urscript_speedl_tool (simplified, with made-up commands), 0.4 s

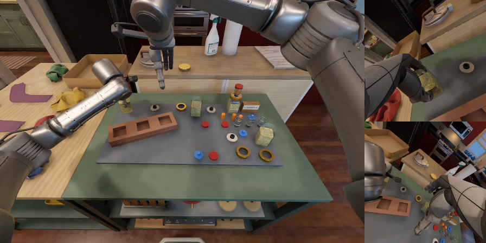R -69 261 469, 0 100 0, 0 0 100, 104, tips 9 -10 133, 25 112 135, 7 113 135, -11 113 131. L -281 463 592, 0 100 0, 35 1 -94, 53, tips 13 -16 134, 25 -85 136, 7 -86 135, -11 -86 131. Base. Head 0 46. Camera 599, 0 72 69, 100 0 0

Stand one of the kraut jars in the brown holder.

right: speedl(in_tool([0.000, 0.000, 0.000, 0.00, 0.00, 0.00]), a=5)
right: rq_move(0)
right: set_thumb([0.000, 0.000, 0.000])
right: set_index([0.000, 0.000, 0.000])
right: set_middle([0.000, 0.000, 0.000])
right: set_ring([0.000, 0.000, 0.000])
left: speedl(in_tool([-0.093, 0.195, -0.003, -0.02, 0.02, 0.00]), a=5)
left: rq_move(162)
left: set_thumb([0.000, 0.000, 0.000])
left: set_index([0.000, 0.000, 0.000])
left: set_middle([0.000, 0.000, 0.000])
left: set_ring([0.000, 0.000, 0.000])
set_base([0.000, 0.000, 0.000])
set_head([0.00, 0.00])
